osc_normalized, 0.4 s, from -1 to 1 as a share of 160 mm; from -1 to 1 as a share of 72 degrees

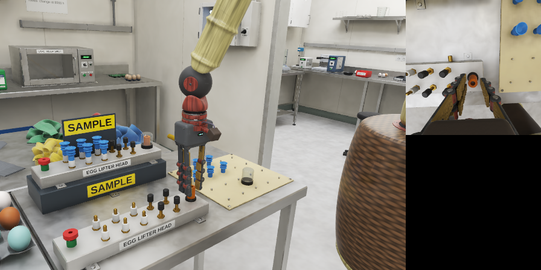R 460 339 930, -1 0 -100, 7 -100 0, 33. Base. Camera -159 793 1319, 75 -59 -31, -60 -80 5

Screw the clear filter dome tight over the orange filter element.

[0.027, -0.202, 0.169, 0.000, 0.000, 0.071, 0.45, 0.000, 0.000, 0.000]
